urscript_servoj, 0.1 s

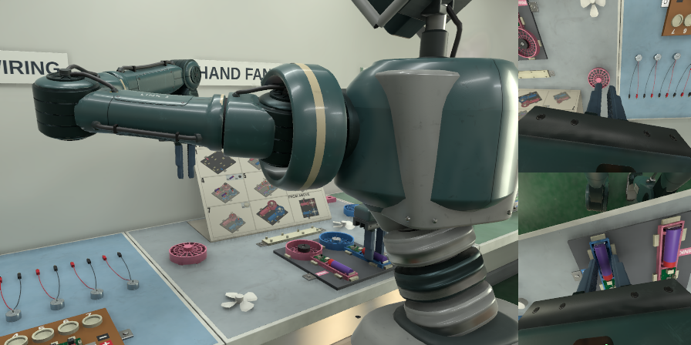R joints 93 31 -120 130 -108 67 -92, 283 -101 30, 0 0 -100, -26 97 0, 26. L joints 106 73 -92 117 100 -99 44, 380 328 232, 1 0 -100, 0 100 0, 12. Torso joints 384. Base. Camera -486 440 417, 93 -30 -21, -31 -95 1
servoj([1.6184, 0.5377, -2.1008, 2.2770, -1.8828, 1.1607, -1.6128]) # right
rq_move(195) # right
servoj([1.8453, 1.2813, -1.6082, 2.0438, 1.7398, -1.7306, 0.7729]) # left
rq_move(228) # left
set_torso([0.384])
set_base([0.000, 0.000, 0.0000])

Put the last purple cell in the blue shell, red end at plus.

servoj([1.6228, 0.5387, -2.0975, 2.2800, -1.8766, 1.1634, -1.6134]) # right
rq_move(181) # right
set_base([0.000, 0.000, 0.0002])
